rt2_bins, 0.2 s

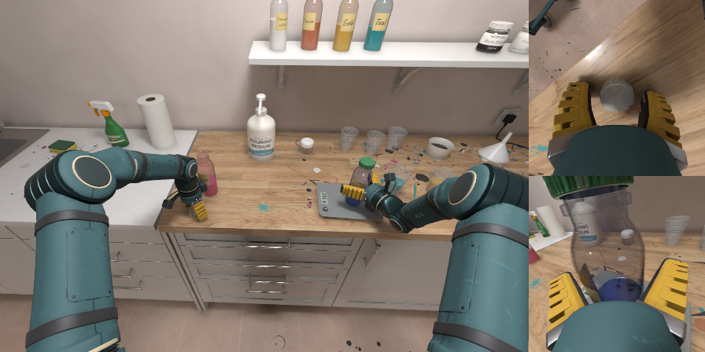R 716 -291 1014, 86 50 -7, 50 -86 0, 87. L 643 270 924, 0 1 -100, 70 71 0, 63. Camera 94 3 1584, 74 3 -67, 4 -100 0

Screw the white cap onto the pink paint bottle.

0 128 128 128 128 128 128 0 128 128 128 128 128 128 188
